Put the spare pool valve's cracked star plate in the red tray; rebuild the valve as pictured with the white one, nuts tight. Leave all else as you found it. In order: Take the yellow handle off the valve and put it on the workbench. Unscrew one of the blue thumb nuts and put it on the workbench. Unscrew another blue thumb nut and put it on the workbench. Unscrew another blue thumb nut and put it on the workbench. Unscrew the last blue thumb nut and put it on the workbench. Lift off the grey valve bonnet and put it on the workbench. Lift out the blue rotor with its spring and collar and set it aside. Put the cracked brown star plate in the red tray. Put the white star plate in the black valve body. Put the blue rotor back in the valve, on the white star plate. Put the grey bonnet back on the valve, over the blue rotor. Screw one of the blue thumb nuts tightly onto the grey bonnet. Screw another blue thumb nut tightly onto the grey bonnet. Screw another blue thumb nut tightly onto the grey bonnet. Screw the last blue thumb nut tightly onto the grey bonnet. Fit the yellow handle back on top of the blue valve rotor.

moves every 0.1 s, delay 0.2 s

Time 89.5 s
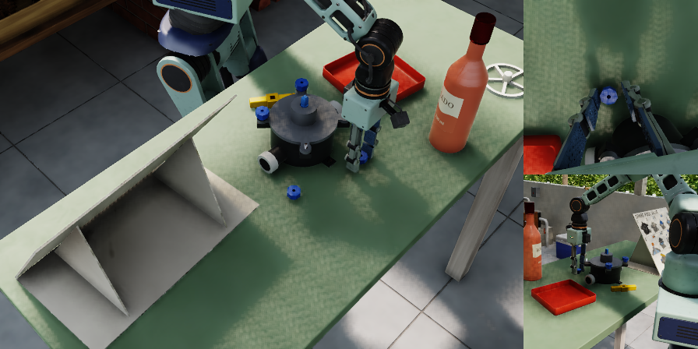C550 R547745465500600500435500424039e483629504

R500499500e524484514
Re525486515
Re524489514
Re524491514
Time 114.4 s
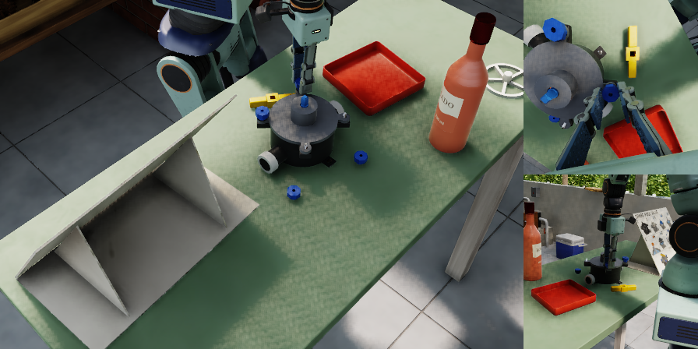C550 R518724499500600500454501589026e499591557

R501500500500447501500
R501500500500446501500
R501500500500445501500
R501500500500446502500
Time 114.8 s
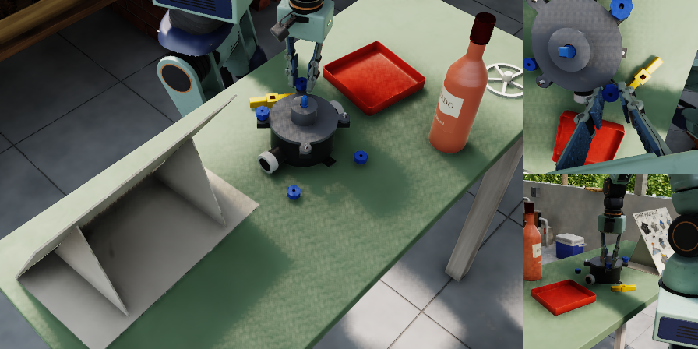C550 R518724499501600500404501529025e495591555

R502500500500446502500
R502500500499445501500
R502500500499446501500
R502500500499446501500
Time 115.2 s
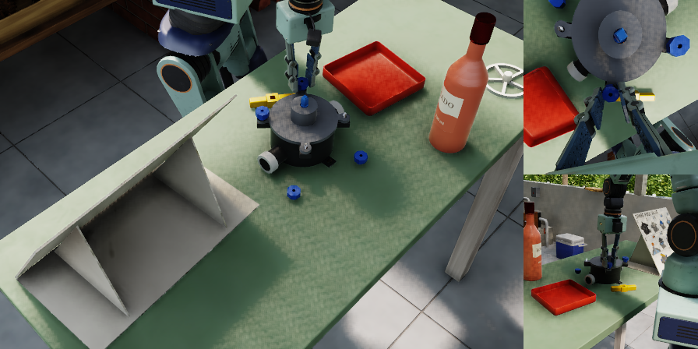C550 R518724499501600501413501450025e492591553

R502500500499445501500
R502500500499445501500
R502500501499445500500
R502499501499446500500
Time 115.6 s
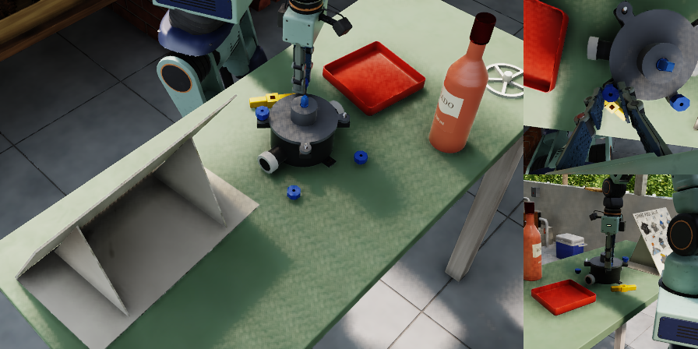C550 R518724499500600501476501403025e489591552

R502499501499446500500
R502498501499445500500
R502498501499446499500
R502498501500446500500
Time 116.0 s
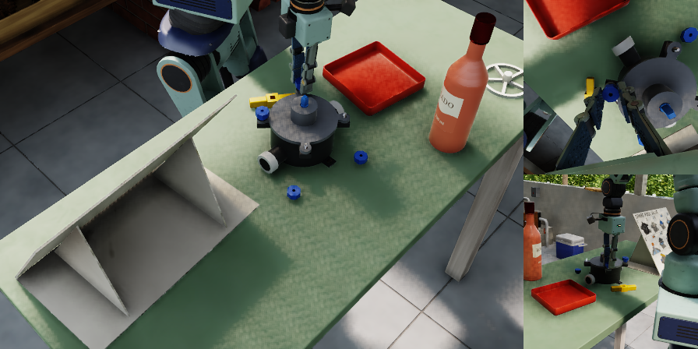C550 R518724499499600501554501416025e487591550

R502499500500446500500
R502499500501449500500
R501499500500468499500
hold
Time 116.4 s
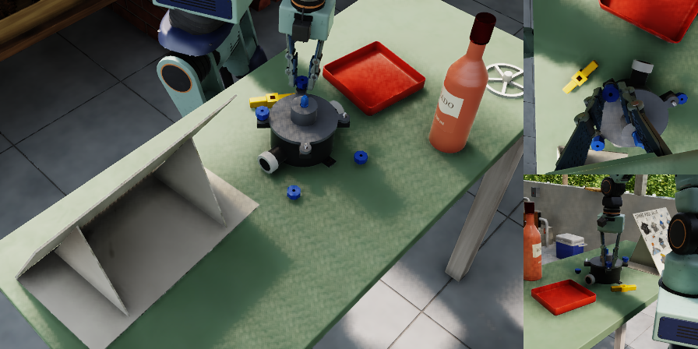C550 R518723499499600500598501481025e484591550

hold
hold
R502495500500501500500
R502490501500505500500
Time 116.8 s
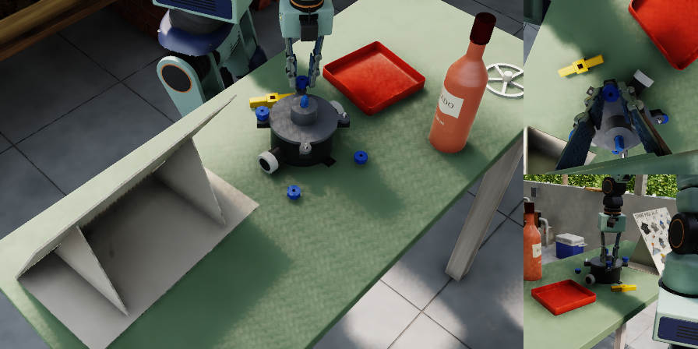C550 R518723499500600500600500510025e482591549

R503490503500519500500
R502494505501535500500
R503498506501544499500
R504499508500548500500
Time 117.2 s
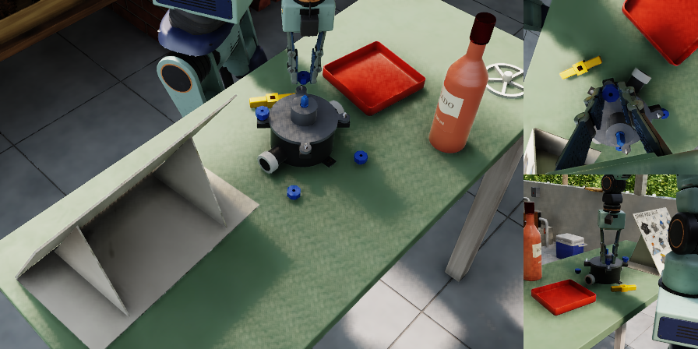C550 R518720500500600500600500497025e482590552

R505500509500551500500
R505501510500551500500
R505502509500551500500e502499504
R505502508500551500500e502499503
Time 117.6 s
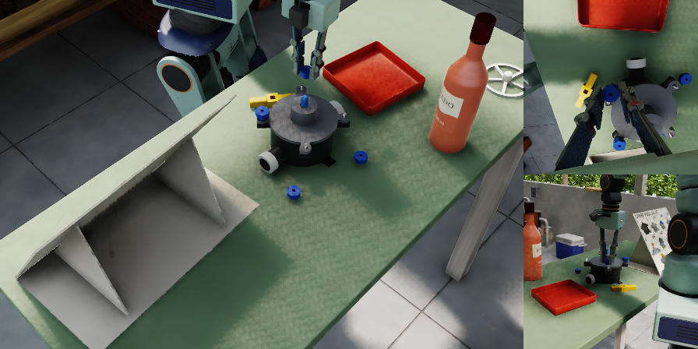C550 R520719503500600500575500434025e485589555

R504503508500551499500
R505503509500551499500
R505503509501551499500
R505503508501550500500
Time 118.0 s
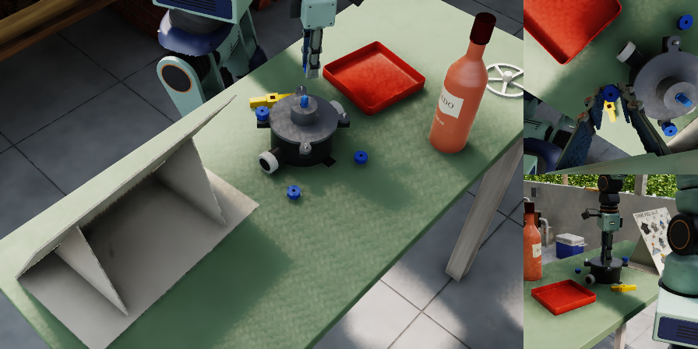C550 R522720507500600500509500400025e486588557

R504504508500551500500
R504505508500552500500
R504505508500551499500
R504505507500550499500
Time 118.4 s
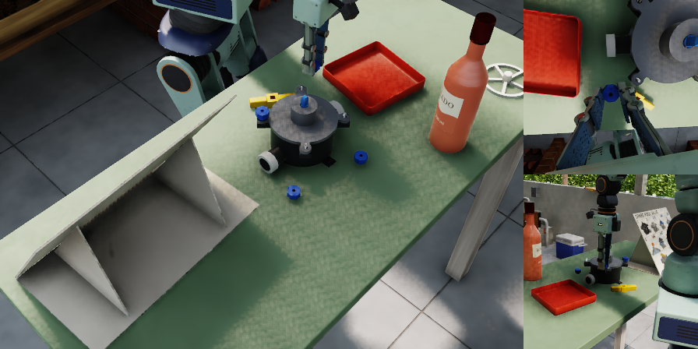C550 R524722510500600500438500421025e489588559

R504506507500551500500
R503508507500552500500
R503509505500551500500
R502511503500548499500
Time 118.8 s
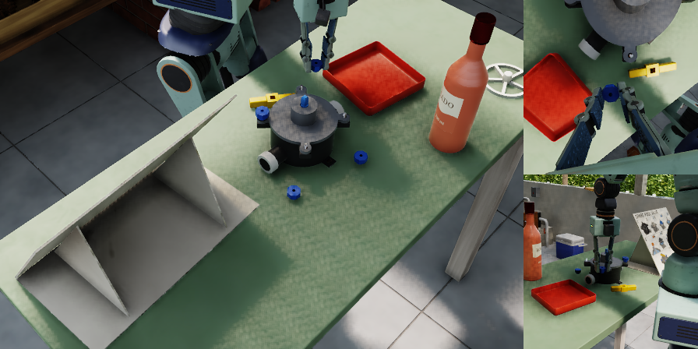C550 R526724514500600500401500486025e492588560

R501522502500535499500
R500534501500520500500
R500536500500509500500
R500532500e516514476
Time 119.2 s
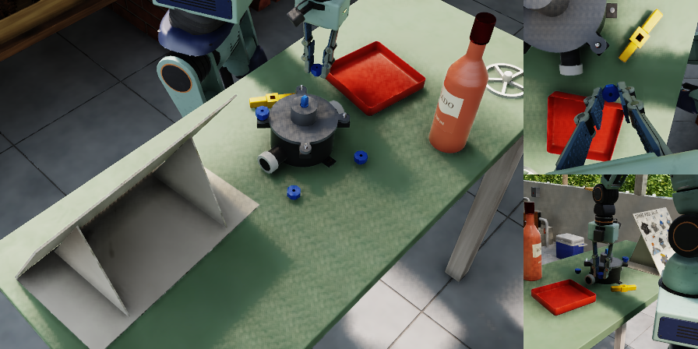C550 R527730516500600500414500550025e497590558

R500521500e508509483
R500511500500500500513
R500505500
hold
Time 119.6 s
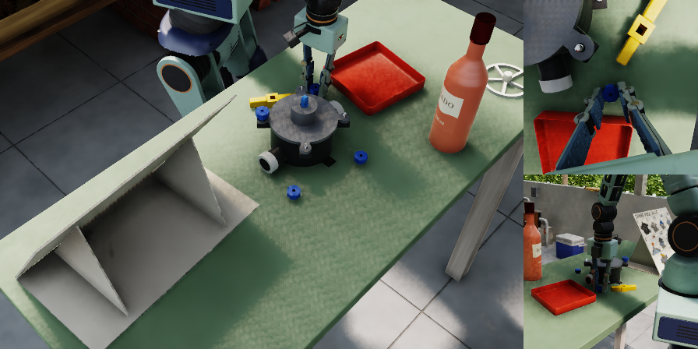C550 R527744515500600500418500557025e505596549

hold
hold
hold
R500493500
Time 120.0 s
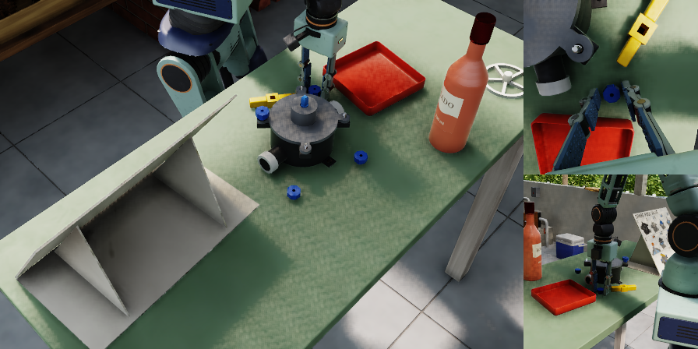C550 R527745515500600500418499557039e505597548

R500486500500502500500
R500476500500510500500
R499467499499521500500
R496461494499533500500
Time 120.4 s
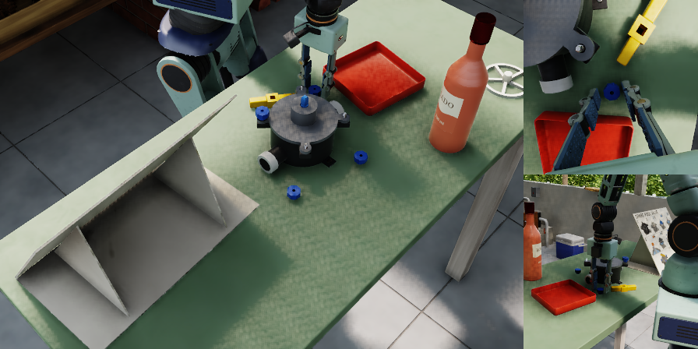C550 R527742516500600500419499558039e504595550

R490461488500541500500
R483465479501546499500
R477469472500548500500
R473475468500547500500
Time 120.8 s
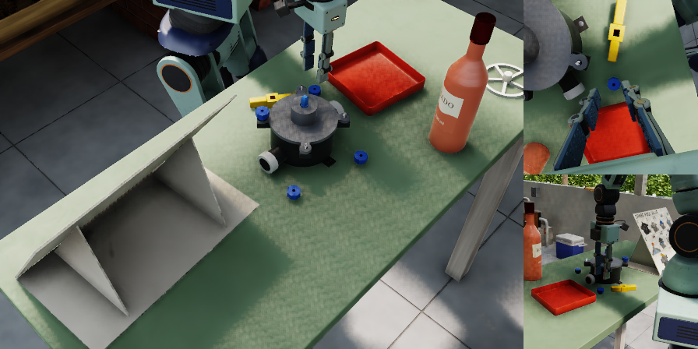C550 R525727513500600500452500587039e496589561

R471479464500548500500
R470484464500548501500
R470487463500548501500e503504485
R470489463500548500500
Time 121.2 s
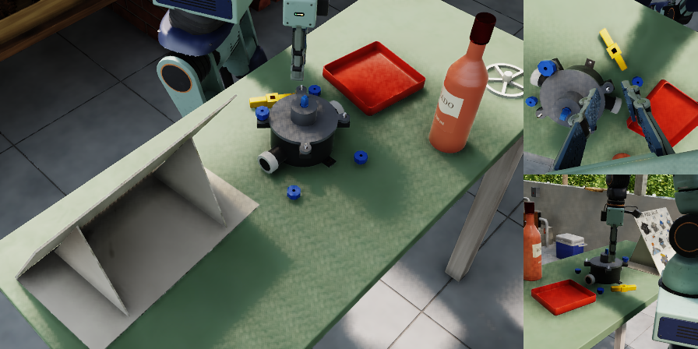C550 R514715500501600500521500598039e492588562

R471493465499545500500
R477499472499536501500
R484504480499527501500
R491509490500514500500
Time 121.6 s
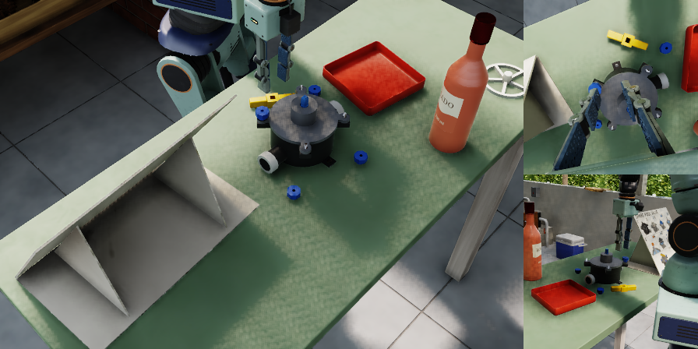C550 R502710484501600501579499561039e495590555

R496512497
hold
R501503501
hold
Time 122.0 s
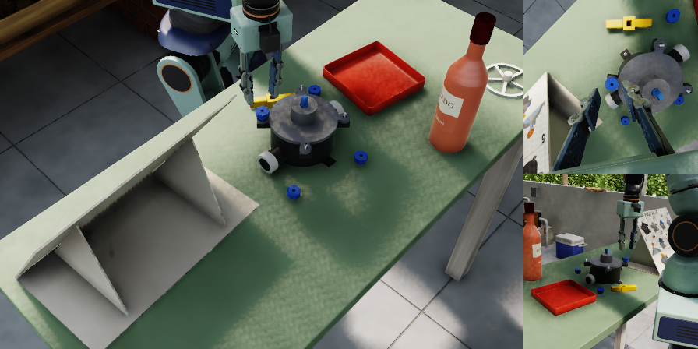C550 R497713478501600501592499539039e498593549

hold
R501504500
R501510499
R501518499
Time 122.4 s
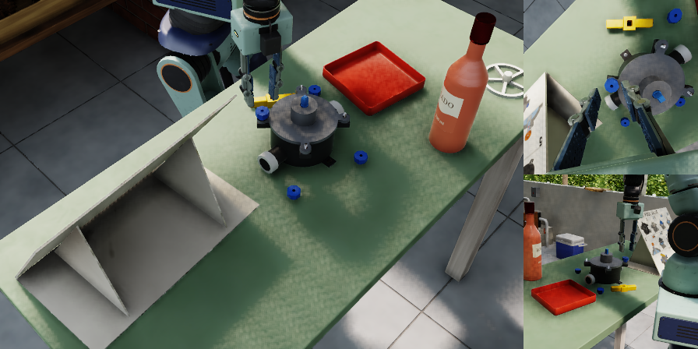C550 R497714478500600500592499539039e498593549

R501523499
R501521499
R500514500499499500479
R500507501
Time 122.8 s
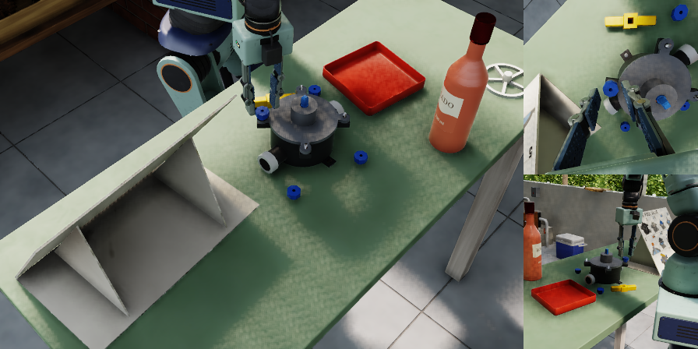C550 R498721478500600501592499539039e500596545

R500502500500494500500
R500500500500475501500
R501500500500454501500
R501499500501443500500
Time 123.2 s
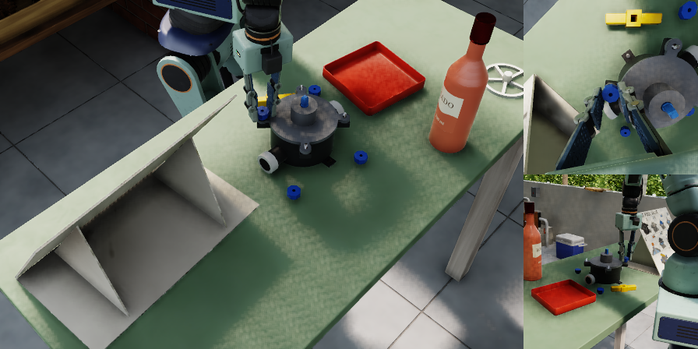C550 R498725478500600500590500543026e501597543

R501499500501440500500
R501499500500441501490
R501500500501441501500
R501500500501441501500e485499496
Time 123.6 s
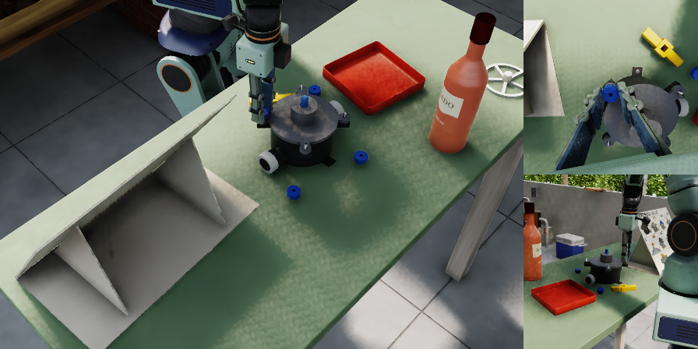C550 R498725478500600500536500593025e496596543

R501500500501441501500
R502500500501442501500
R502500500500442502500
R502500500500441502500
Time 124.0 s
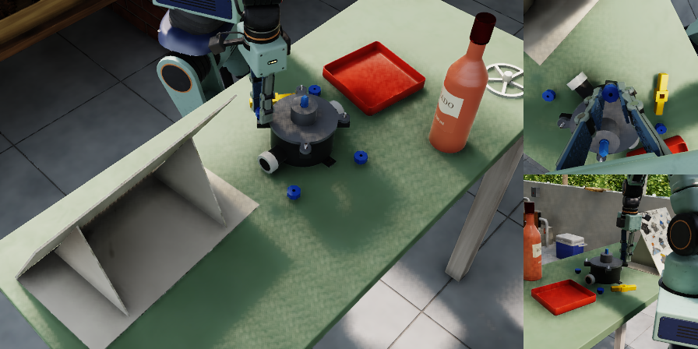C550 R498725478501600500451501587025e489595542

R502500500500441502500
R502500500500441502500
R502500500500442502500
R502500500499442502500
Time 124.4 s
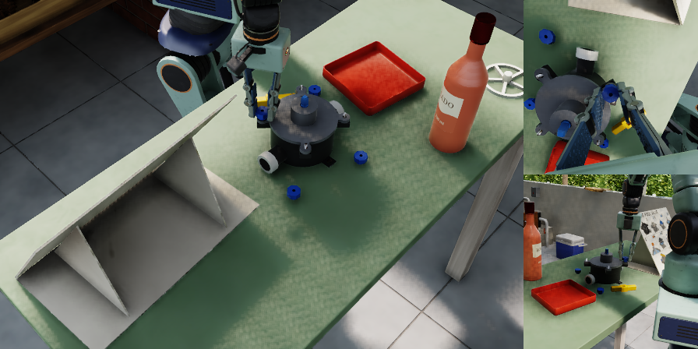C550 R498725478501600500402501518025e484595540

R502500500499442502500e488500498
R502500500499441502500
R503500500498441501500
R503500500498441501500
